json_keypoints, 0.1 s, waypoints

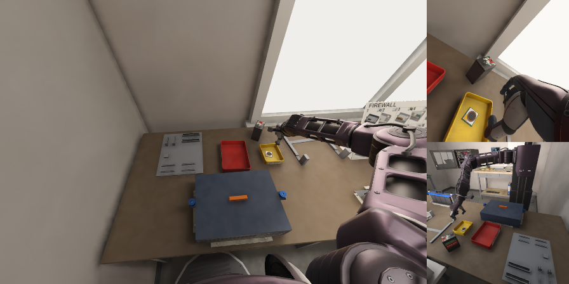R 550 -426 131, 0 0 -100, 90 -44 0, 30, tips 13 10 91, 13 69 91, 5 37 62, -8 34 55, -18 32 50. Base. Head -12 48. Camera 128 -20 662, 65 -14 -74, -21 -98 0
{"arm": {"points": [550.4, -425.8, 251.2, 527.7, -414.5, 131.3, 572.7, -436.7, 131.2], "thumb": [13.0, 10.0, 91.0], "index": [12.8, 68.8, 91.3], "middle": [5.4, 36.7, 62.1], "ring": [-8.4, 33.8, 55.0], "little": [-18.3, 32.5, 50.3]}, "base": [0.0, 0.0, 0.000], "head": [-0.211, 0.837]}

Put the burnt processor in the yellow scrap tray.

{"arm": {"points": [551.1, -426.1, 252.7, 527.9, -414.5, 132.8, 573.4, -436.9, 132.6], "thumb": [13.2, 10.2, 90.2], "index": [12.7, 68.9, 91.8], "middle": [5.4, 36.7, 62.3], "ring": [-8.4, 33.8, 54.7], "little": [-18.0, 32.5, 49.5]}, "base": [-0.4, 0.2, 0.000], "head": [-0.208, 0.847]}
